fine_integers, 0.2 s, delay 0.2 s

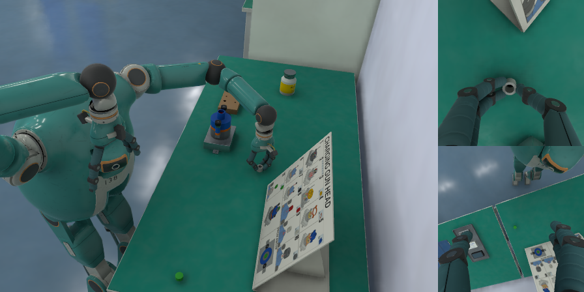R 322 -187 395, 0 0 -100, 0 100 0, 126, tips 0 -75 146, 12 74 147, -12 74 147. L 493 378 23, 0 -1 -100, -58 -81 1, 13, tips 0 15 145, 12 -15 146, -12 -15 146. Base. Camera 867 -711 1067, -35 69 -64, 88 47 3
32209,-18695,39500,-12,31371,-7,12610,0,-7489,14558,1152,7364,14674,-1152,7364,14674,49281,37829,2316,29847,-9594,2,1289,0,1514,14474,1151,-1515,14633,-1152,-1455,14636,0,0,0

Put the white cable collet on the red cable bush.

32198,-18714,39511,-11,31371,-9,12610,0,-7487,14560,1151,7360,14675,-1152,7360,14675,49273,37828,4980,29847,-9594,0,25,0,638,14115,1151,-889,14404,-1152,-813,14403,1,-1,-1
